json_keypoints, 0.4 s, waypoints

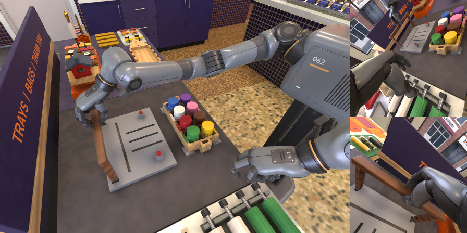R 808 -385 183, 9 -2 -100, 98 -19 9, 18, tips 16 29 123, 25 64 124, 6 63 124, -13 42 56. L 523 39 189, 0 0 -100, -68 73 0, 68, tips 16 -4 124, 27 -88 125, 6 -89 124, -13 -40 66. Base. Camera 812 81 620, -40 -56 -73, -82 58 1
{"right": {"points": [797.8, -383.3, 302.6, 789.9, -381.8, 181.4, 826.8, -389.2, 184.8], "thumb": [16.5, 29.1, 123.4], "index": [25.0, 63.5, 124.4], "middle": [5.6, 63.4, 124.5], "ring": [-13.5, 42.0, 56.5]}, "left": {"points": [522.9, 39.3, 308.8, 493.0, 71.5, 188.8, 552.7, 6.9, 188.8], "thumb": [16.4, -4.0, 123.9], "index": [27.4, -88.4, 124.9], "middle": [5.6, -88.6, 124.2], "ring": [-13.1, -39.9, 66.3]}, "base": [0.0, 0.0, 0.000]}

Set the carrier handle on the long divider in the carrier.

{"right": {"points": [793.4, -382.8, 306.3, 793.4, -382.7, 185.7, 815.8, -387.2, 187.9], "thumb": [20.6, 60.4, 110.7], "index": [24.1, 48.2, 119.2], "middle": [5.6, 48.0, 117.6], "ring": [-13.3, 42.0, 56.4]}, "left": {"points": [518.3, 39.6, 310.8, 489.0, 71.9, 190.7, 548.8, 7.1, 191.0], "thumb": [16.3, -4.2, 123.9], "index": [27.2, -88.6, 124.9], "middle": [5.6, -88.8, 124.2], "ring": [-13.3, -40.0, 65.7]}, "base": [-57.5, -0.2, 0.001]}
